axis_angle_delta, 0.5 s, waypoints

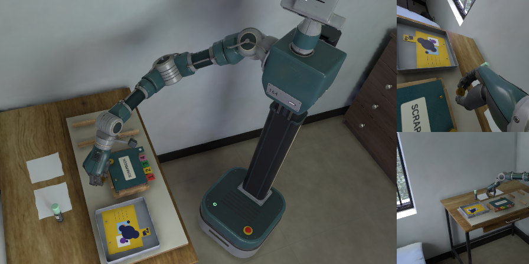R 636 -344 832, 0 0 -100, 96 29 0, 18, tips 15 29 125, 24 62 126, 7 62 125, -10 40 59, -21 40 53. Base. Camera 1039 298 2010, -54 -35 -77, -64 76 10

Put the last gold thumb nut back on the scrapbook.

position: -4.2 2.8 0.2; rotation: 0.74 0.67 0.12 0.2; gripper: 0.4; thumb: 0.1 1.1 -0.3; index: -0.1 -0.5 -0.2; middle: 0.0 -0.4 -0.1; ring: -0.1 0.2 -0.3; little: 0.0 0.1 -0.2
base: 0.0 0.0 0.0
